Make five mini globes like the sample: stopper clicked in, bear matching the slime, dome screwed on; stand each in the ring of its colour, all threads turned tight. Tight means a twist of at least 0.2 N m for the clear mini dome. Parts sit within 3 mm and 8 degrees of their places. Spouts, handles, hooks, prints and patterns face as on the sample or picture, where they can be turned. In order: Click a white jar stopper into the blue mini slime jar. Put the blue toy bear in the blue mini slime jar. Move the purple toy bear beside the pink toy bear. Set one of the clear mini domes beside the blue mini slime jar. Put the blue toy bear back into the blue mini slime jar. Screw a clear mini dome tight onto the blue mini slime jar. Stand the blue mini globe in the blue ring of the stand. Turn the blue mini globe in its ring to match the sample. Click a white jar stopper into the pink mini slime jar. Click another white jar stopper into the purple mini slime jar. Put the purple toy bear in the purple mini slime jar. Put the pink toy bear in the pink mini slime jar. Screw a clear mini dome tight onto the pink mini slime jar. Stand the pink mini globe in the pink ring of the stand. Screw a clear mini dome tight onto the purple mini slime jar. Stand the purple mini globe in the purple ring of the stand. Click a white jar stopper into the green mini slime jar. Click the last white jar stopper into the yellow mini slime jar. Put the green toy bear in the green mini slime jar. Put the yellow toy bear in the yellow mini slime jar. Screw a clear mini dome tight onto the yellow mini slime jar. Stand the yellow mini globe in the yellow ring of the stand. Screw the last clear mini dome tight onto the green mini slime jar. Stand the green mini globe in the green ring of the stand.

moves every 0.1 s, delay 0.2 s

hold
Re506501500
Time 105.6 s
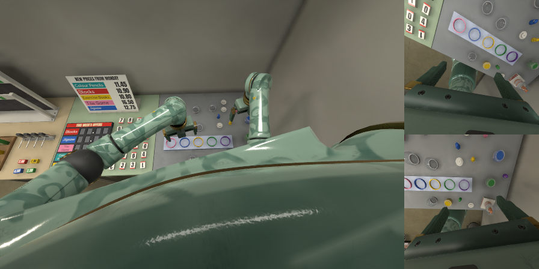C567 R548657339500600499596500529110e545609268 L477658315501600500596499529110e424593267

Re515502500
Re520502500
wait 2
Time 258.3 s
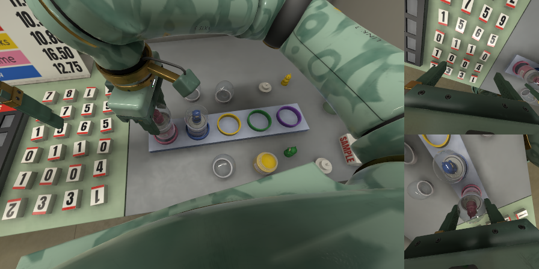C567 R474574290501600500488500401057e536539321 L421560276501600501596499529110e367530233

R500511500
R500508499
R500506499
hold
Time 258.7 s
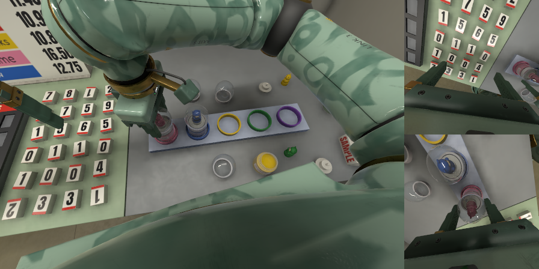C567 R474579290501600500488500401057e536543321 L421560276501600501596499529110e367530233

hold
R501501500500501500500
R501504500500508500500
R501507500500517500500
R501508500500534500500
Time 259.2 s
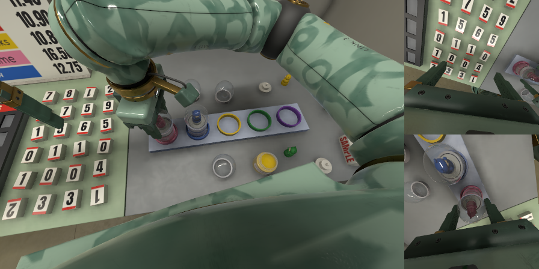C567 R474580290500600500488500401057e537545321 L421560276501600501596499529110e367530233

R501507500499548500500
R501507499499556500500
R501507499500557499500
R501507499500557499500
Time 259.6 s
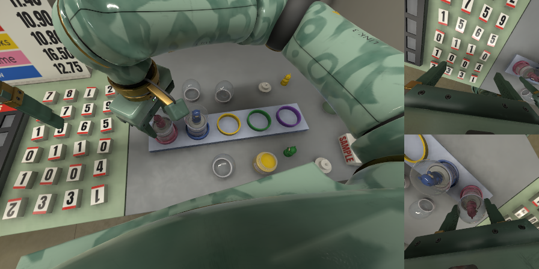C567 R474580291499600500447500415057e538539322 L421560276500600501596499529110e367531233

R501507499499558499500
R501506499499558499500
R500506499499558499500
R500507499500557499500
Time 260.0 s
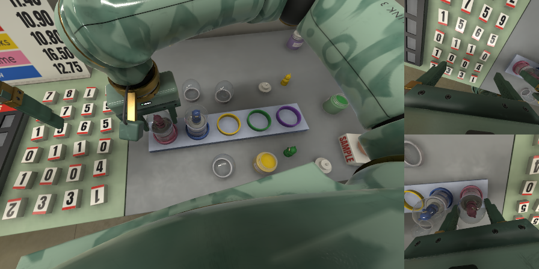C567 R474581291499600500402499481057e539528323 L421560276500600501596499529110e367531233

R500507499500557499500
R500507499500558499500
R500507499499558499500
R500507499499557499500
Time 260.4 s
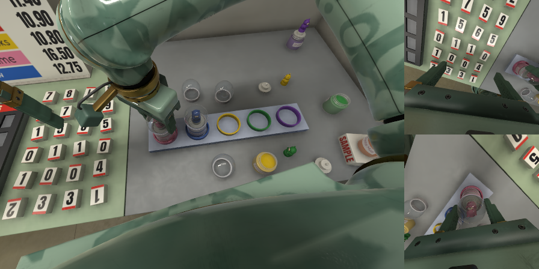C567 R474581291499600500419500559057e539517321 L421560276500600501596499529110e367530233

R500507499499557499500
R500507499500558499500
R500507499500557499500
R500507499499549499500
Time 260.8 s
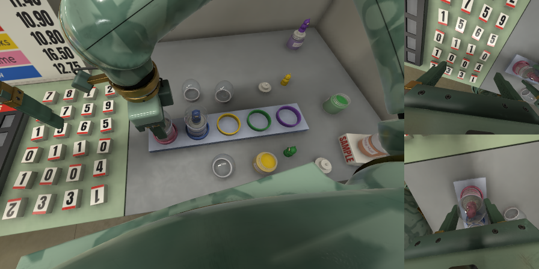C567 R474581291500600500488500599057e538506318 L421560276500600501596499529110e367530233

R500507500499540500500
R500507500499536500500
R500507500500535500500
R500506500500535499500
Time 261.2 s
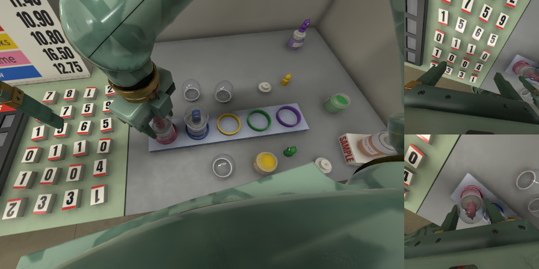C567 R474581291500600500549500587057e536497313 L421560276500600501596499529110e367530233

R500507500499535500500
R501507500499536500500
R501507500500535500500
R501506500500527499500
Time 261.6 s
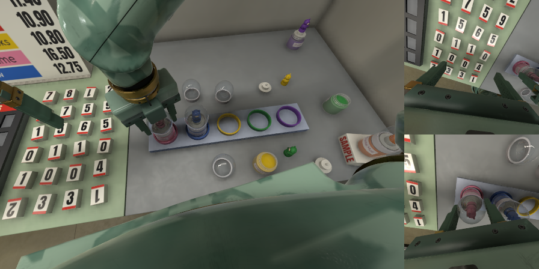C567 R474581291500600500588500548057e535491309 L421560276500600501596499529110e367530233

R501507500500518499500
R501507500500514500500
R500500500500500500500
hold
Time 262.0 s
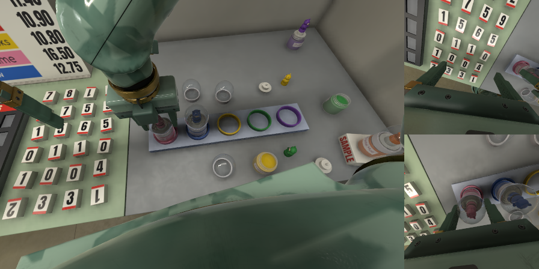C567 R474581290500600500599500512057e533486305 L421560276500600501596499529110e367530233

hold
hold
hold
R500500500500498500500
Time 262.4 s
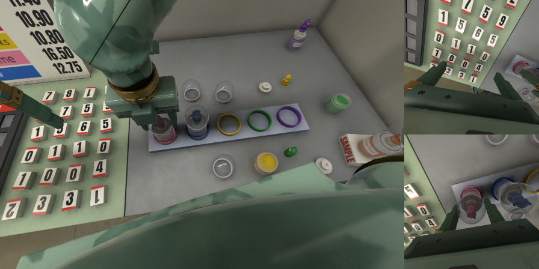C567 R474581290500600500599500512057e533486304 L421560276500600501596499529110e367530233

R500499501500485500500
R500499501500471500500
R500499501500460500500
R500500500500456500500
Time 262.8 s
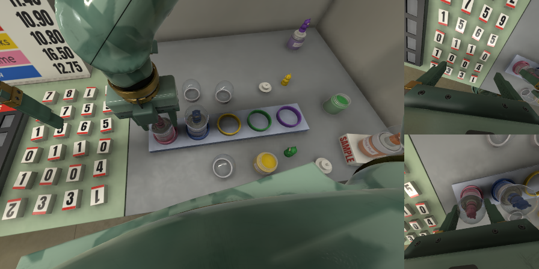C567 R474581290500600500598500521057e534487305 L421560276501600501596499529110e367530233

R500500500500457500500
R500500500500463501500
R500500500500478501500
R500501500
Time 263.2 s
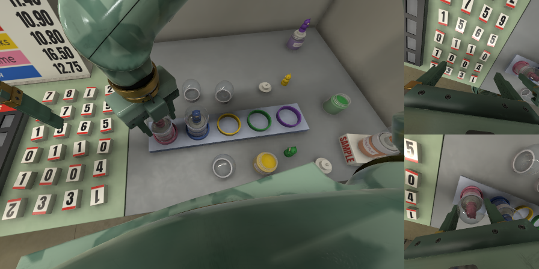C567 R474581291500600500569500572057e536495312 L421560276501600501596499529110e367530233

R499501500500499500500
hold
hold
R500499500500500500500
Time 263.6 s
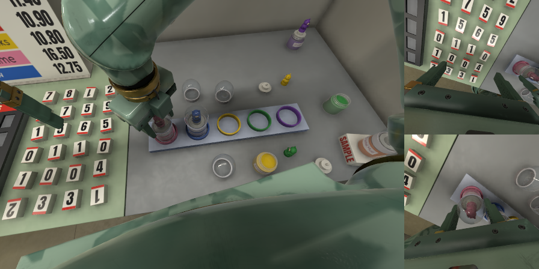C567 R474581291500600500554500584057e537498314 L421560276500600501596499529110e367530233

hold
hold
hold
R500500500500500500521
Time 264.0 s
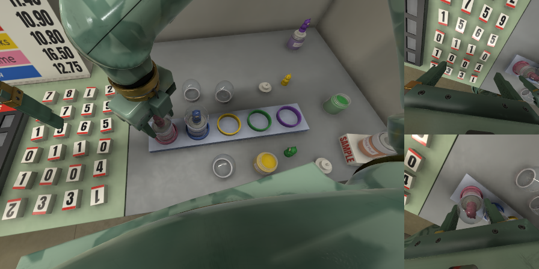C567 R474581291500600499553501585057e537498313 L421560276501600501596499529110e367530233

hold
hold
hold
hold
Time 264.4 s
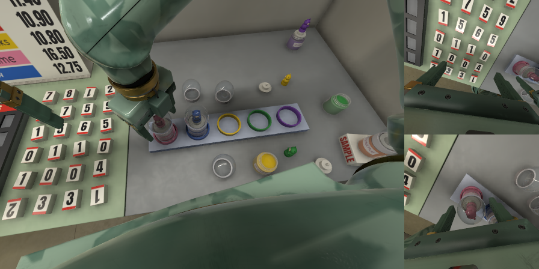C567 R474581291500600499553501585078e537498314 L421560276500600501596499529110e367530233

R500496499
R500490499501501501500
R500479500501500501500
R501470501500498500500
R504466509500491500500
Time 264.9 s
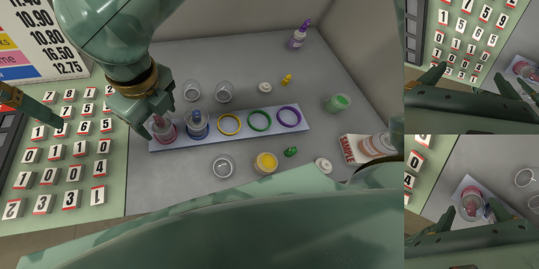C567 R474579291500600500554500584078e537497313 L421560276501600501596499529110e367530233

R509469518500482500500
R515478530500471500500
R519489539500461500500
R521505544500456500500
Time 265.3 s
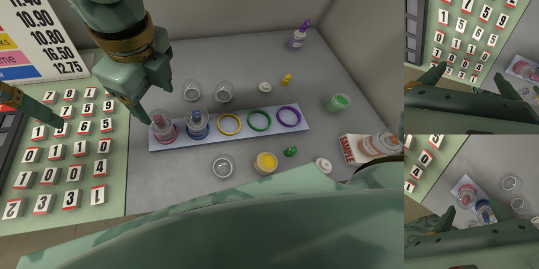C567 R476565296499600500537501593078e544493312 L421560276501600501596499529110e367530233

R522518545501456500500
R521528542501458499500
R518532539501462499500
R514528530501471500500
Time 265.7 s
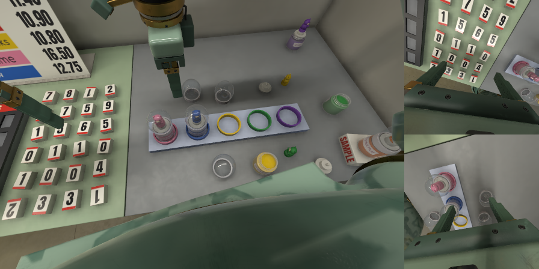C567 R484567312499600499484501599078e556506320 L421560276501600501596499529110e367530233

R510520520501480500500
R505510510501489500500
hold
hold
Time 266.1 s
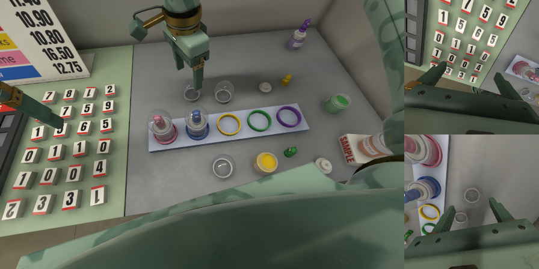C567 R491579325500600499442500581078e563521324 L421560276501600501596499529110e367530233

hold
hold
R501514499
R501527498
R501531499
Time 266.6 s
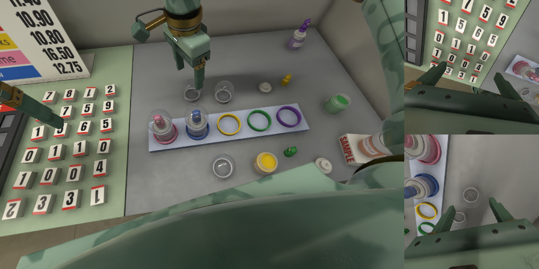C567 R491579326500600500441500581078e563522324 L421560276500600501596499529110e367530233

R500526499
R501519499
R501513499
R500506500
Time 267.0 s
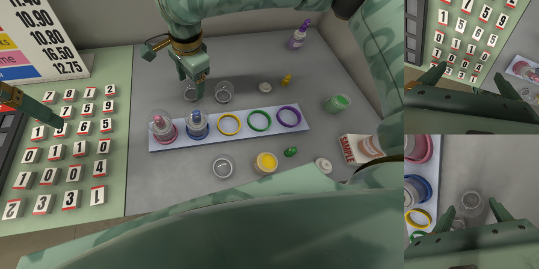C567 R491590326500600500441500581078e563529325 L421560276501600501596499529110e367530233

hold
hold
hold
R501499499500500500460
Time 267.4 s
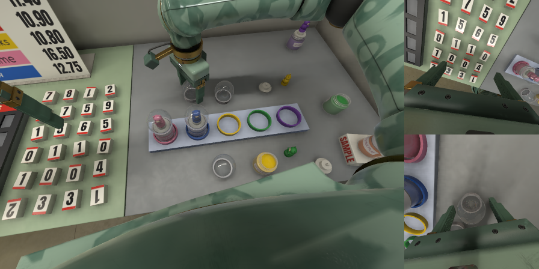C567 R491594326500600500441500581078e563532325 L421560276501600501596499529110e367530233

R501500499500500500460
R500500500500500500460
R500500500500500500490
R501497500500500500490
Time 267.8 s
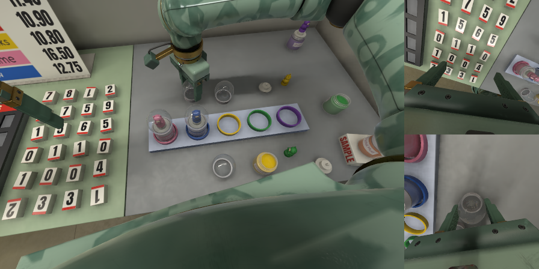C567 R491594325500600500441500581057e563531325 L421560276501600501596499529110e367530233

R502491500500500500490
R505481503500499500500
R512471506500498500500
R520464511500497500500
R527461515500496499500
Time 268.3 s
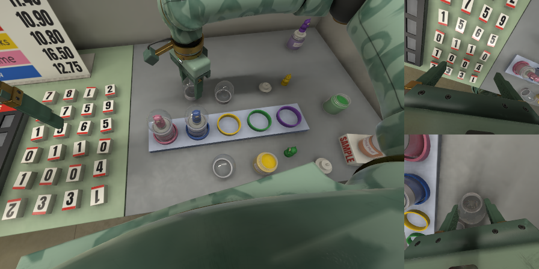C567 R491591326500600500441500581057e564529324 L421560276501600501596499529110e367530233

R533465519500495499500
R538472522500495500500
R543480525500494500500
R547486527500493499500
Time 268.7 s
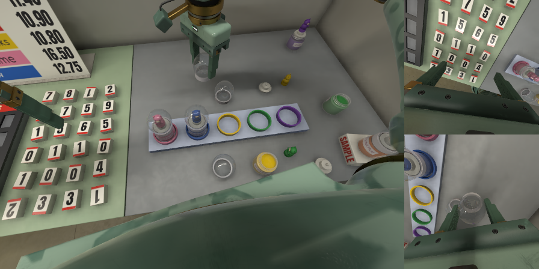C567 R502575332500600500436500577057e574521322 L421560276501600501596499529110e367530233

R549490528500493499500
R549491529500493500500
R549492529500493500500
R550494529501493499500
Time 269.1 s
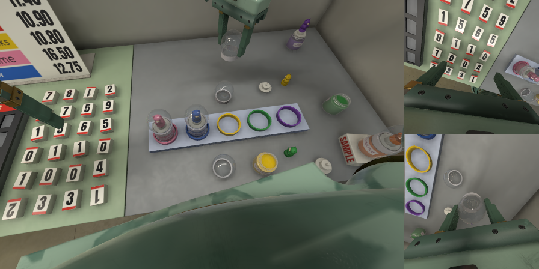C567 R521569343500600500429500571057e589521318 L421560276501600501596499529110e367530233

R549494529501493499500
R549495529500493499500
R549496529500493500500
R550497528501493500500
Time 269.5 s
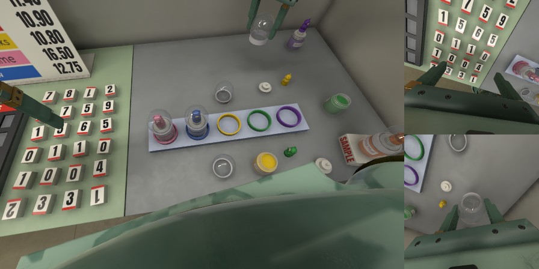C567 R539566354500600500423500564057e599523313 L421560276501600501596499529110e367530233

R550497529501493499500
R549498529501493499500
R548501529501493499500
R546503527501493499500
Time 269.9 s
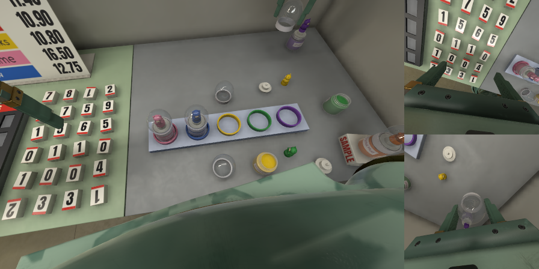C567 R563564368499600499416500554057e603526310 L421560276501600501596499529110e367530233

R539504523501494499500
R528503516501496499500
R515502509
R505500504
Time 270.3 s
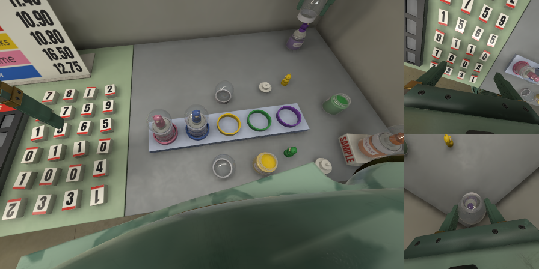C567 R582565378500600499411500546057e602528311 L421560276500600501596499529110e367530233

R501499501500500500500
hold
hold
hold
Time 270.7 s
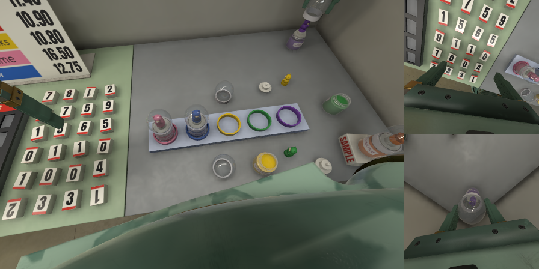C567 R586566381500600500410500544057e601528312 L421560276500600501596499529110e367530233

R503503508500500500509
R506509514
R505518511
R502525504501500500509
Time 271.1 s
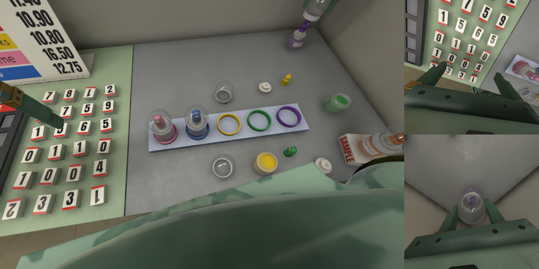C567 R586566382500600499410500544057e599528313 L421560276500600501596499529110e367530233

R501526500
R500524500
R500517500500500500509
R500510499
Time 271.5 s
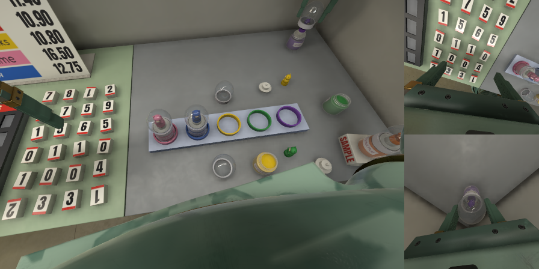C567 R588576385500600500410500544057e597532314 L421560276500600501596499529110e367530233

R500503499
hold
hold
R500503500
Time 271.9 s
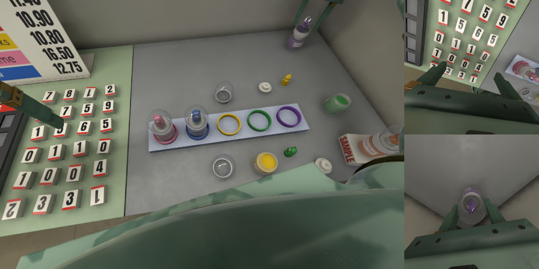C567 R588581385500600499410500544058e598535314 L421560276500600501596499529110e367530233

R500505499
R500506499
R501504499
R500503500
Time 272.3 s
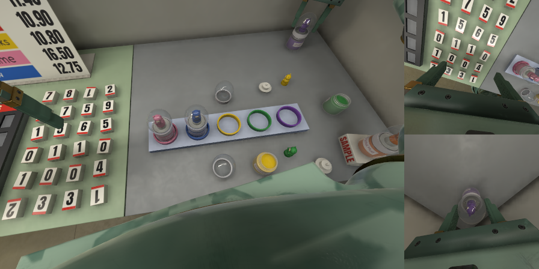C567 R588583385500600499410500544058e598535314 L421560276500600501596499529110e367530233

R500502500501500500500
hold
hold
R500502499500500500490
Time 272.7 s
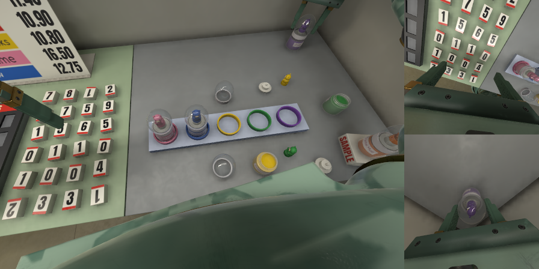C567 R588583385500600500410500544058e598536314 L421560276501600501596499529110e367530233

R500502499500501500500
R500505500499507500500
R500507500499517500500
R500508500500534500500
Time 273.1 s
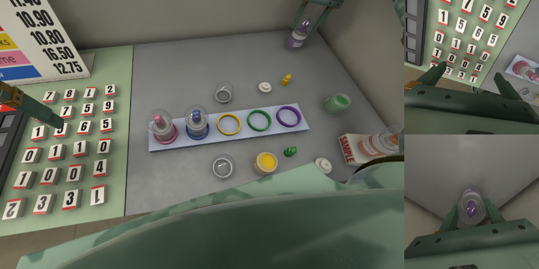C567 R588583385500600501411500545057e599536314 L421560276501600501596499529110e367530233

R501508500500548500500e502497500
R501508499499556500500e502495499
R501508499500558501500
R500508499500558501500
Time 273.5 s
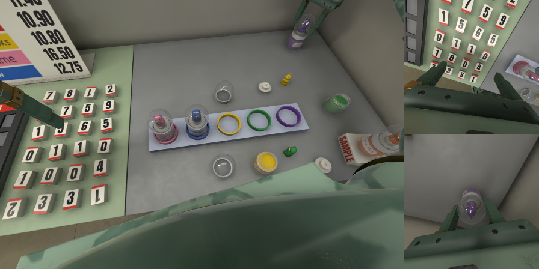C567 R588584385501600500446500584057e598535314 L421560276501600501596499529110e367531234

R500508499499557501500
R501508499499557501500
R501508499500558501500
R501508499500558501500
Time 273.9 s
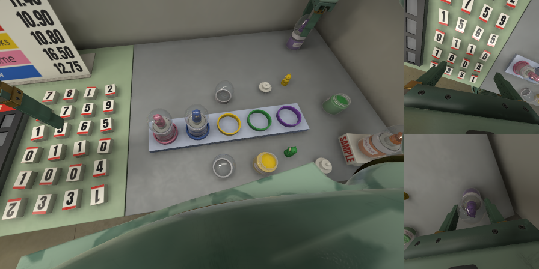C567 R588584385500600500525500597057e599533314 L421560276501600501596499529110e367530233

R501508499499557501500e500496500
R500508499499557500500e499495500
R500508499499558500500e499496501
R500508499499558501500
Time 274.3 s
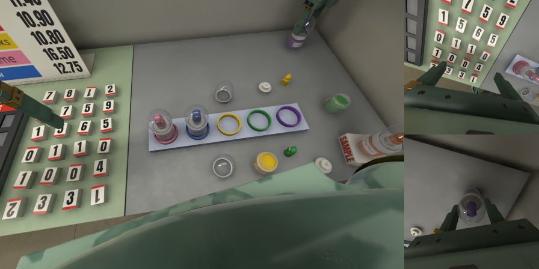C567 R588584386500600501588499548057e599531314 L421560276501600501596499529110e367531233

R501508499499558501500
R500508499499557501500
R500508499500557501500
R500508499500558501500
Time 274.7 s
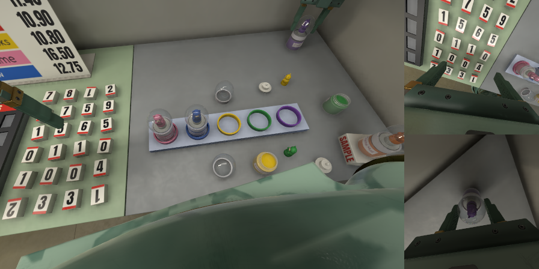C567 R588584385501600500598499478057e599529314 L421560276501600501596499529110e367530233

R500508499500558501500
R500508499500557501500e500495500
R499508500500557501500
R499508500500558501500
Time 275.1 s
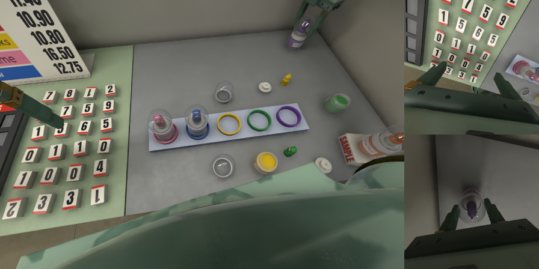C567 R588584385501600500541499409057e598528314 L421560276501600501596499529110e367530233

R499508500501554501500
R500508500501535501500
hold
R500508500500503500500
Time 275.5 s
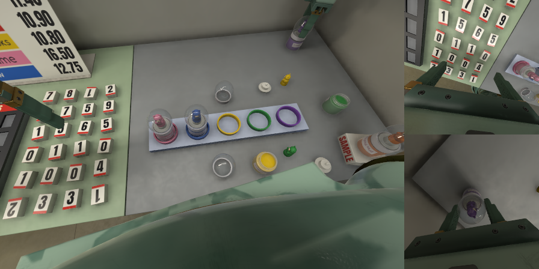C567 R588584385500600500467500406057e598525314 L421561276501600501596499529110e367531234

hold
hold
R499502500
R498495499500498500500
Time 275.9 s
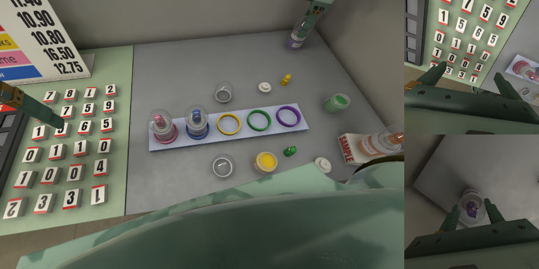C567 R588584385500600500461500408057e598525314 L421560276501600501596499529110e367531234

R491483496500494500500
R483471490500488500500
R471466484501480500500
R462466480500474500500
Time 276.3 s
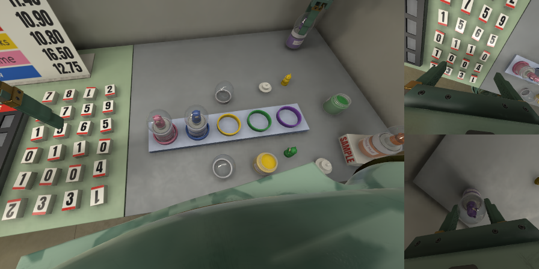C567 R586582384500600500465500406057e599524313 L421560276500600501596499529110e367530233

R456468477499470500500e500483496
R454469476499468500500e496481498
R453471475500467500500e493484501
R452473475500466500500
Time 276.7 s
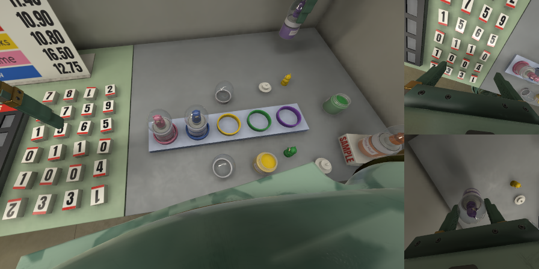C567 R569567376500600501504501400057e601517310 L421560276500600501596499529110e367530233

R451475474499466500500
R450476474499466500500
R451479475499466500500
R455483476499468500500
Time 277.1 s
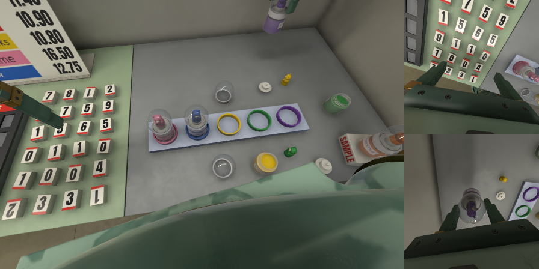C567 R552557367500600501545500411057e597511311 L421560276500600501596499529110e367530233

R465488481500476500500
R477492488500484501500
R489495494500492501500
hold
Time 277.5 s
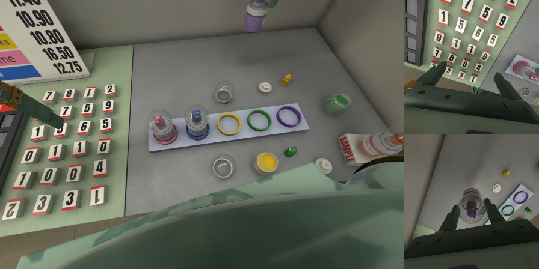C567 R533550357501600501580500440057e590507313 L421560276500600501596499529110e367530233

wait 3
R500500499
B500500499
B499501498
B499501497
B499502496
